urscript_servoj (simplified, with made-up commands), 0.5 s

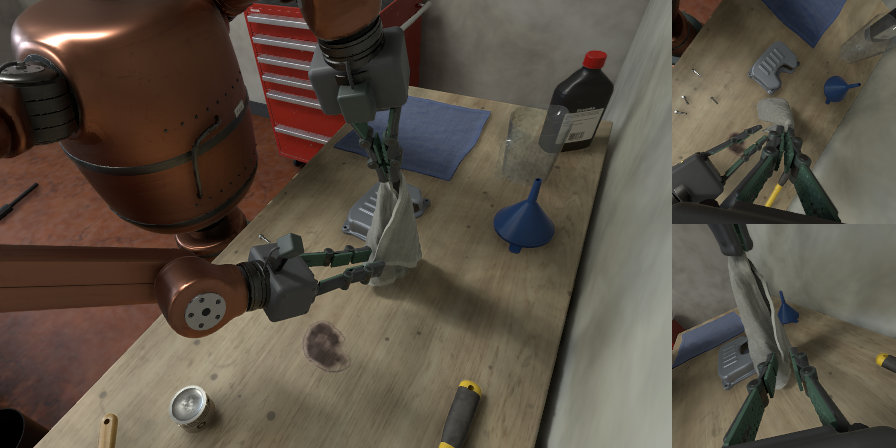R joints 89 86 -113 125 65 10 17, 598 -184 1033, 47 76 -44, 85 -53 0, 24. L joints 117 5 -77 26 -86 107 149, 617 -130 1188, 10 22 -97, 96 24 16, 2. Torso joints 413. Camera 777 -535 1533, -37 59 -72, 89 44 -10
right: servoj([1.5598, 1.5049, -1.9746, 2.1732, 1.1321, 0.1691, 0.3002])
right: rq_move(211)
left: servoj([2.0453, 0.0839, -1.3523, 0.4554, -1.5021, 1.8648, 2.5924])
left: rq_move(251)
set_torso([0.413])

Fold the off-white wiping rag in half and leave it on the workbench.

right: servoj([1.4552, 1.4746, -1.8339, 2.1659, 1.2269, 0.1083, 0.2075])
left: servoj([2.0449, 0.0825, -1.3526, 0.4521, -1.5020, 1.8651, 2.5923])
left: rq_move(255)
